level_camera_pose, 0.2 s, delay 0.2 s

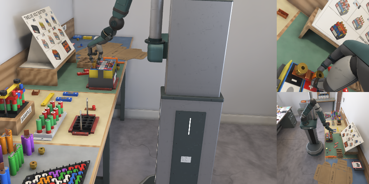R -211 477 1611, 0 100 1, -95 -1 31, 8, tips 16 29 125, 17 60 126, 7 45 69. Base. Camera 1431, 1 37 93, 100 -4 0
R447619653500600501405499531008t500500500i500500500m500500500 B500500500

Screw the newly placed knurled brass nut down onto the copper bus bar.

R447619653500600501405499531015t497496499i504505500
